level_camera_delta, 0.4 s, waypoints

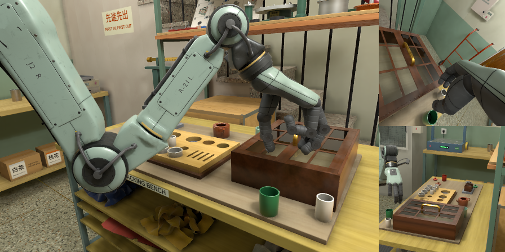R 192 201 498, 0 100 -1, 99 0 -11, 48, tips 19 22 149, 31 89 150, 8 90 150, -13 48 80. Base. Camera 351, -2 29 96, 100 5 0

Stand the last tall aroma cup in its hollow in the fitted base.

R551519441501511500501t500499500i500499500m500499500r500500500 B500500500
